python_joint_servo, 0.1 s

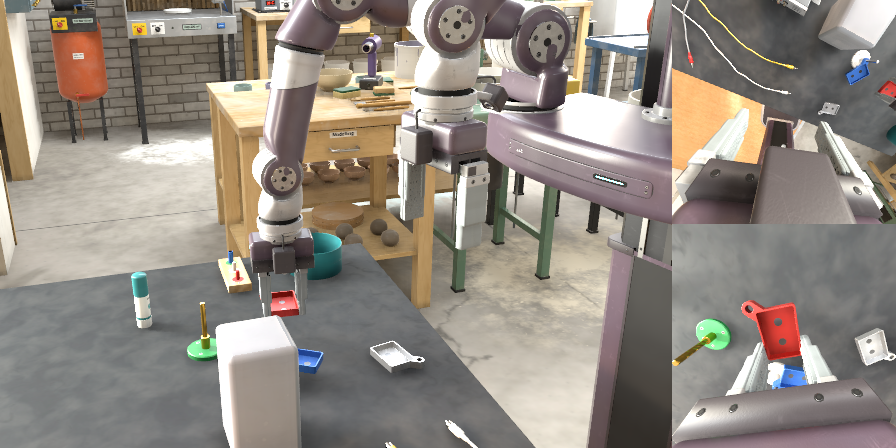R joints 12 72 -6 101 -1 13 -80, 456 -273 78, -1 0 -100, -94 35 1, 44. L joints -21 16 24 99 0 41 22, 411 51 320, 0 0 -100, 0 -100 0, 94. Torso joints 827. Base. Camera 911 681 633, -47 -81 -37, -86 50 -1
right.servo_j([0.208, 1.253, -0.108, 1.768, -0.020, 0.235, -1.403])
right.gripper.move(0.044)
left.servo_j([-0.375, 0.273, 0.428, 1.729, -0.001, 0.713, 0.375])
left.gripper.move(0.094)
torso.move(0.827)
base.move(0.000, 0.000, 0.000)

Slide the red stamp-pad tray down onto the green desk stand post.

right.servo_j([0.199, 1.257, -0.146, 1.672, -0.021, 0.365, -1.665])
right.gripper.move(0.034)
